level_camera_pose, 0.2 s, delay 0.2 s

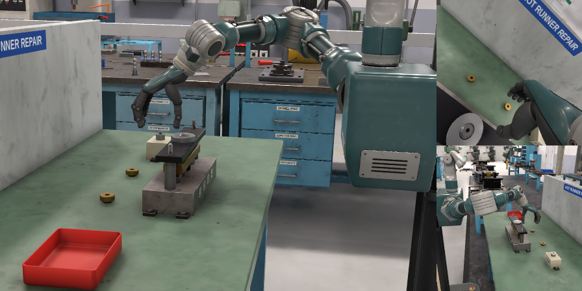R -133 296 1404, 0 100 -1, -100 0 6, 68, tips 15 5 124, 21 88 125, 4 88 126, -13 89 122, -28 88 109. Base. Camera 450, 1 24 97, 100 -2 0
R467574601500600499400500506068t500500500i500500500m500500500r500500500l500500500 B500500500

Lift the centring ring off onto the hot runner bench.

R481568587500600499401501515068t500500501l500499500
